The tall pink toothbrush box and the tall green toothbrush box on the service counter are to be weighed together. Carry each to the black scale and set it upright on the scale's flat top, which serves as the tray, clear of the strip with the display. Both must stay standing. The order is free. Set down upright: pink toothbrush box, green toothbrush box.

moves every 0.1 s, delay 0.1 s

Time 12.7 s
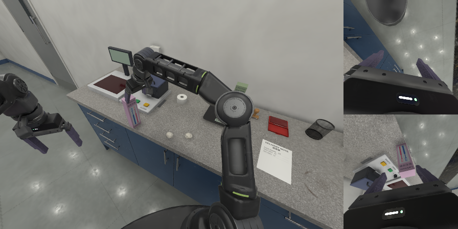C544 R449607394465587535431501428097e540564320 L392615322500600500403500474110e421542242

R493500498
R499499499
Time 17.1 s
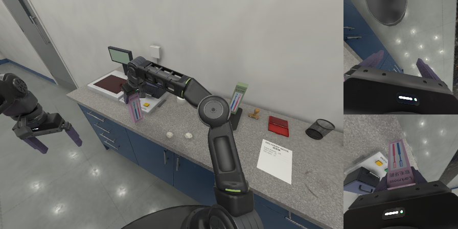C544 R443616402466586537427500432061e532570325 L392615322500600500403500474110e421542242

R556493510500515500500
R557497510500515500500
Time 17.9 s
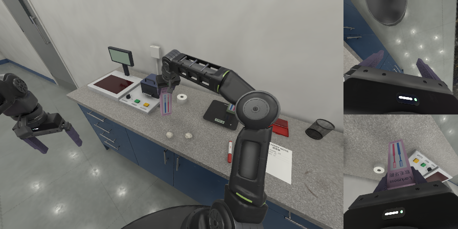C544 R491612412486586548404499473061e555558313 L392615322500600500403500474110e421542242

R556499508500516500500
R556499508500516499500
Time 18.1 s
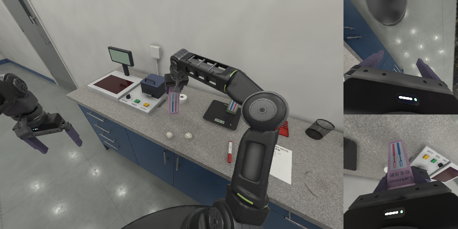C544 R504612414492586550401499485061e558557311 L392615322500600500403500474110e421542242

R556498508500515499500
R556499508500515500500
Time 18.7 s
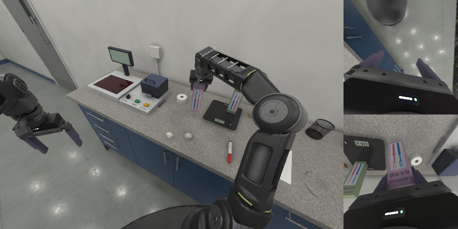C544 R541612420510587549402499520061e563556307 L392615322500600500403500474110e421542242

R555503508500515499500
R554506507501515500500
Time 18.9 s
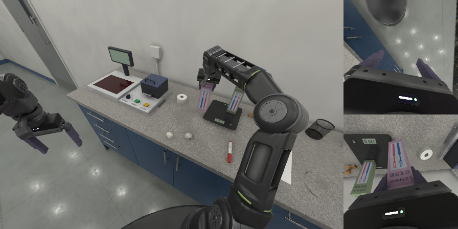C544 R553612422515587547405500532061e565558308 L392615322500600500403500474110e421542242

R546508506501513500500
R537508505500509499500
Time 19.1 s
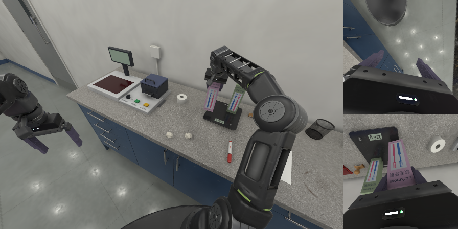C544 R565614424521587545410499543061e567560310 L392615322500600500403500474110e421542242

R526507503500505499500
R518506501
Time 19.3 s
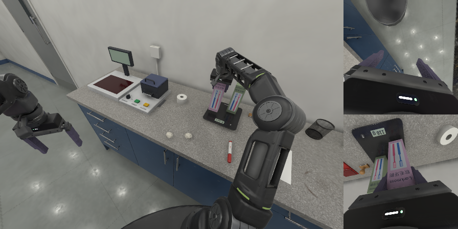C544 R573616425524587544413500549061e567562312 L392615322500600500403500474110e421542242

R508502500
hold
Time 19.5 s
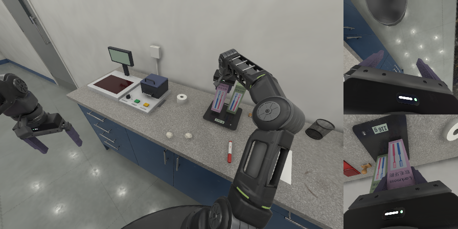C544 R578617426525587543414500551061e568563312 L392615322500600500403500474110e421542242

hold
hold
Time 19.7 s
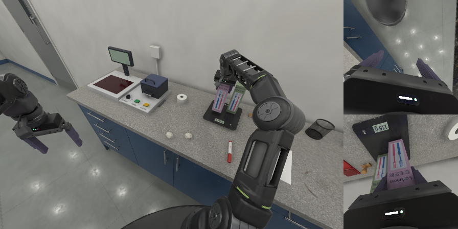C544 R578618426525587543414500550061e568563312 L392615322500600500403500474110e421542242

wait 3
R499499498
hold
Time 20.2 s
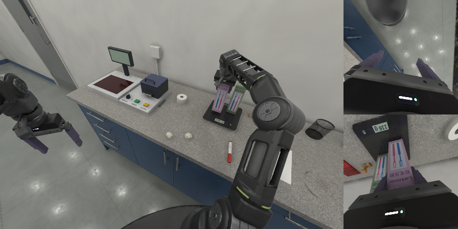C544 R578618426525587543414500550061e568563312 L392615322500600500403500474110e421542242

hold
R499498499
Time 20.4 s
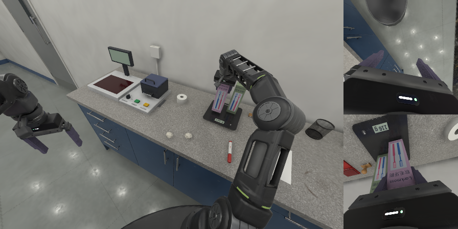C544 R578618426525587543414500550061e568563312 L392615322500600500403500474110e421542242

hold
R500501499
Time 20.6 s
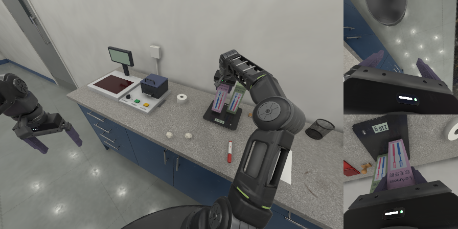C544 R578617426525587543414500550061e568563312 L392615322500600500403500474110e421542242

R500507498
R500510498500501500500
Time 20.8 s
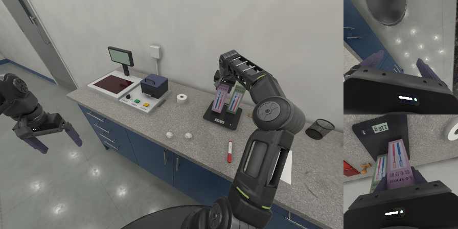C544 R578618426525587543414500550061e568563312 L392615322500600500403500474110e421542242

R500508498
R499507499
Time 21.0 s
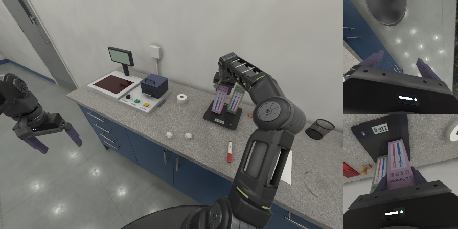C544 R578621426526587543414500551061e569563312 L392615322500600500403500474110e421542242

R500506499
R500504498
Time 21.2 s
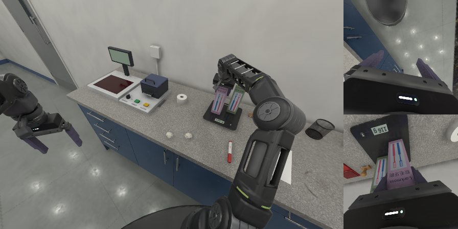C544 R578623426526587543414500551061e569563312 L392615322500600500403500474110e421542242

R500501498
hold
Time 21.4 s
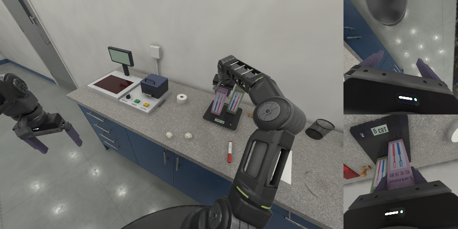C544 R578623426526586543414500551061e569563312 L392615322500600500403500474110e421542242

hold
R500500499500500500525
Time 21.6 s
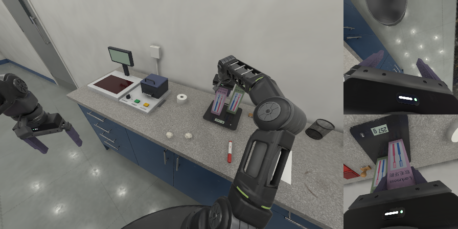C544 R578623426526586543414500551061e569563312 L392615322500600500403500474110e421542242

hold
hold
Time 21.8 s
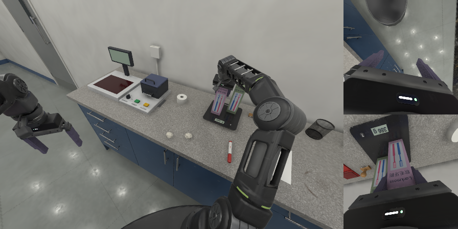C544 R578623426526586543414500551061e569563312 L392615322500600500403500474110e421542242

hold
R500499499
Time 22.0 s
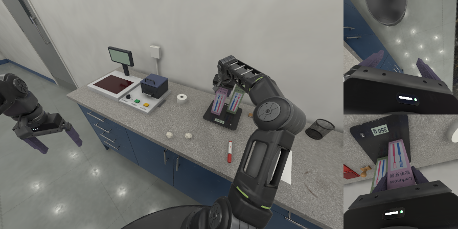C544 R578624426526587543414500551071e569563312 L392615322500600500403500474110e421542242

hold
hold
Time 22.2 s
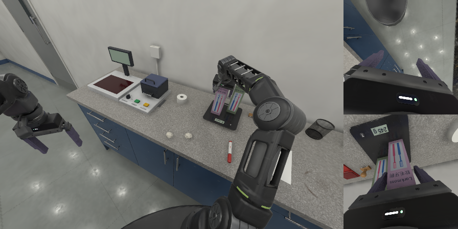C544 R578624426526587543414500551086e569563312 L392615322500600500403500474110e421542242

hold
R499495497
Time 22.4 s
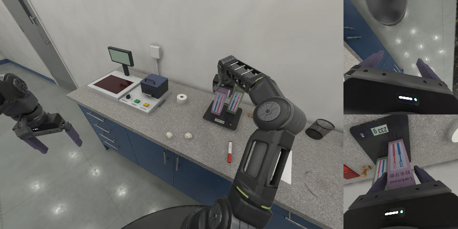C544 R578624426526587543414500551086e569563312 L392615322500600500403500474110e421542242

R496487493
R493476488
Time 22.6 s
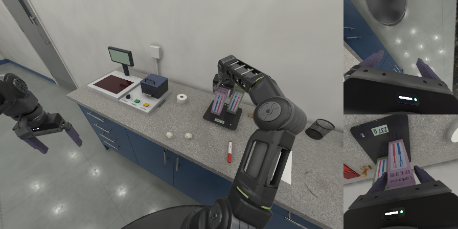C544 R578622425526587543414500551086e569563312 L392615322500600500403500474110e421542242

R491466483
R488461478500500500523
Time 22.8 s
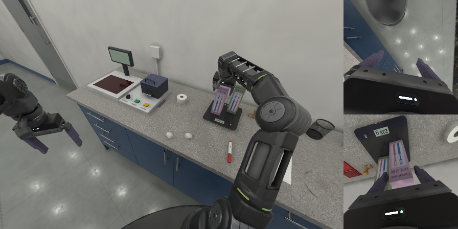C544 R576616422526586543414500551086e568560309 L392615322500600500403500474110e421542242

R486459476
R485459474
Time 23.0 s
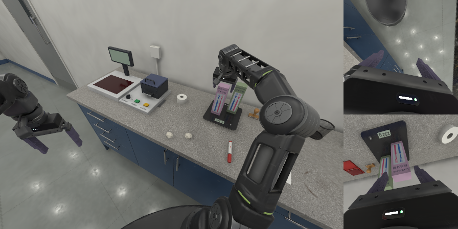C544 R573608417526586544414500551086e567556305 L392615322500600500403500474110e421542242

R484463472
R484469473
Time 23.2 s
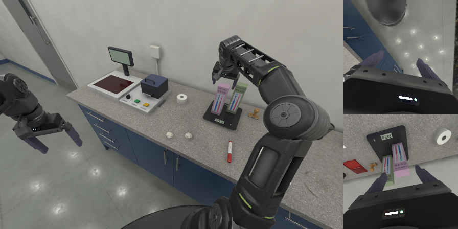C544 R570599412526586544414500551098e566553301 L392615322500600500403500474110e421542242

R487474476
R489481480
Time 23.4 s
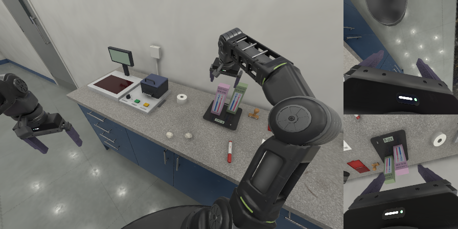C544 R566593406526586544414500551109e565550296 L392615322500600500403500474110e421542243

R492487486
R496492491
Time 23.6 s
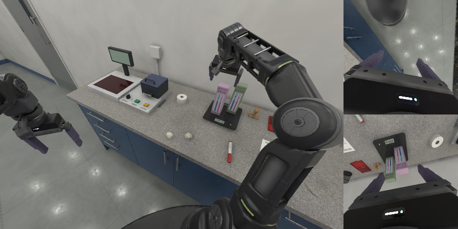C544 R564589403526586544414500551109e564548293 L392615322500600500403500474110e421541243

hold
hold
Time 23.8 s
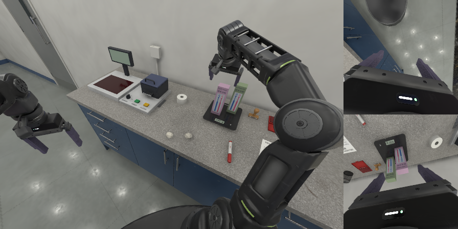C544 R564588401526586543414500551109e564547291 L392615322500600500403500474110e421541243

hold
hold
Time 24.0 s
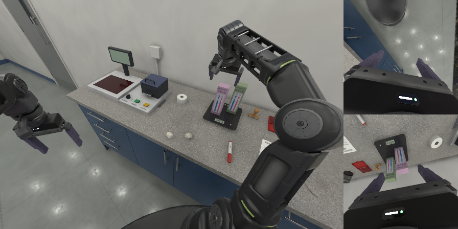C544 R563588401526586543414500551109e564547291 L392615322500600500403500474110e421541243

hold
hold
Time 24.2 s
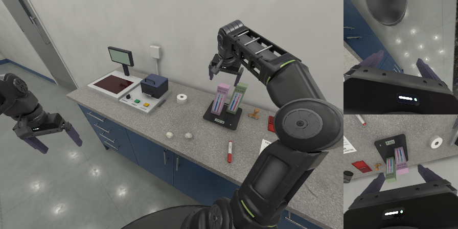C544 R563588401526586543414500551109e564547291 L392615322500600500403500474110e421542243

hold
hold
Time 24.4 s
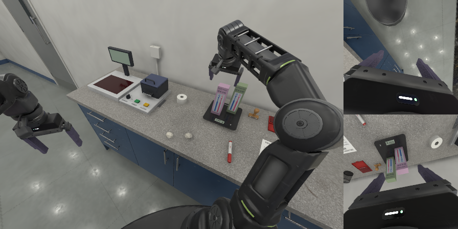C544 R563588401526586543414500551109e564547291 L392615322500600500403500474110e421542243

hold
hold
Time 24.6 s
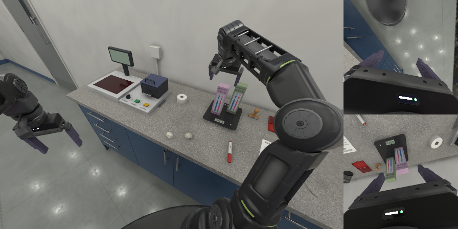C544 R564588401526586543414500551109e564547291 L392615322500600500403500474110e421542243

done
